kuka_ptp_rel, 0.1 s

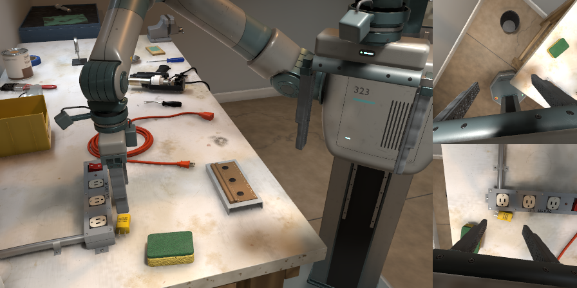R joints -30 134 13 103 -55 61 -109, 545 -459 999, -1 0 -100, -77 -64 1, 87. L joints 128 11 -93 86 -54 97 -104, 523 -24 1223, 0 0 -100, 0 -100 0, 128. Torso joints 648. Camera 1028 24 1510, -76 -40 -51, -47 88 1

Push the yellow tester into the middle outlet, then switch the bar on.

R: PTP_REL {A1 -0.94, A2 -0.03, A3 0.22, A4 0.11, A5 -0.96, A6 -0.72, A7 1.69}
